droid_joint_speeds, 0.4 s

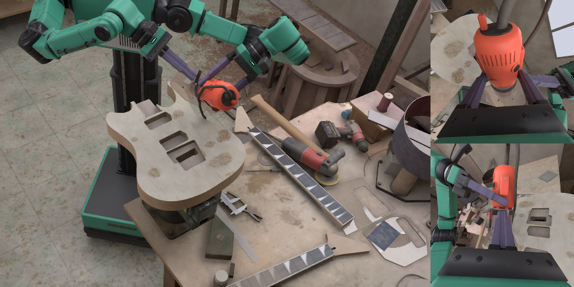R joints 85 -7 -54 76 -105 65 35, 384 293 481, 17 84 -52, 73 -46 -50, 0. L joints 5 77 33 84 -63 102 16, 404 353 455, 41 -64 -64, 3 -70 72, 64. Torso joints 872. Camera 1297 420 1263, -66 -3 -75, -15 98 10

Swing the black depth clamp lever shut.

[0.00, -0.06, -0.04, -0.03, -0.04, -0.04, 0.03, 0.99, 0.00, 0.00, 0.01, 0.01, 0.00, 0.00, 0.01, 0.33, 0.000]
